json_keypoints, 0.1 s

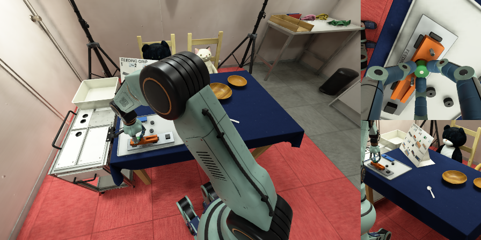R 482 201 68, 1 2 -100, 96 -30 0, 19, tips 0 -16 146, 16 9 146, -15 9 146. Camera 47 173 679, 55 -31 -78, -48 -87 0
{"arm": {"points": [481.0, 198.9, 188.5, 463.4, 207.1, 68.5, 500.6, 195.6, 68.5], "thumb": [0.0, -16.3, 146.3], "index": [15.8, 9.2, 146.0], "middle": [-15.5, 8.9, 146.3]}}

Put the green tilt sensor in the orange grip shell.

{"arm": {"points": [481.0, 199.0, 183.5, 470.5, 205.0, 63.5, 493.6, 197.8, 63.5], "thumb": [0.0, -7.3, 142.2], "index": [5.7, 3.6, 141.0], "middle": [-4.4, 1.8, 140.2]}}
